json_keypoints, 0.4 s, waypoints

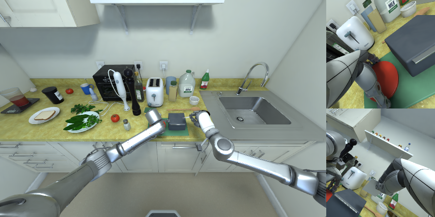R 587 -167 197, 78 25 -57, 54 17 82, 0, tips 18 45 133, 18 55 135, 7 48 68, -11 46 60. L 673 33 18, 1 -2 -100, -100 0 -1, 104, tips 8 16 129, 25 -118 132, 6 -123 130, -11 -117 130. Base. Head 0 41. Camera 139 -2 656, 75 0 -66, 0 -100 0
{"right": {"points": [493.2, -197.9, 265.5, 581.4, -169.1, 188.7, 592.3, -165.6, 205.2], "thumb": [17.6, 44.5, 133.5], "index": [18.5, 54.6, 135.3], "middle": [6.7, 48.2, 67.6], "ring": [-10.9, 46.2, 60.1]}, "left": {"points": [672.1, 36.0, 137.6, 611.4, 33.4, 17.0, 735.1, 32.8, 18.2], "thumb": [8.2, 15.6, 129.3], "index": [24.8, -117.8, 131.8], "middle": [6.3, -123.4, 130.2], "ring": [-11.5, -116.5, 130.4]}, "base": [0.0, 0.0, 0.000], "head": [0.001, 0.721]}

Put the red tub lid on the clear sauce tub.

{"right": {"points": [493.6, -197.8, 265.3, 581.8, -169.0, 188.5, 592.7, -165.6, 204.9], "thumb": [18.6, 68.5, 123.4], "index": [23.4, 26.8, 120.4], "middle": [6.7, 48.0, 68.4], "ring": [-10.8, 45.4, 60.7]}, "left": {"points": [672.6, 36.3, 134.1, 610.8, 33.4, 14.1, 734.5, 33.1, 14.2], "thumb": [7.1, 10.2, 130.1], "index": [24.1, -113.5, 133.3], "middle": [6.4, -117.5, 131.4], "ring": [-11.0, -112.9, 131.2]}, "base": [-0.1, -0.1, 0.000]}
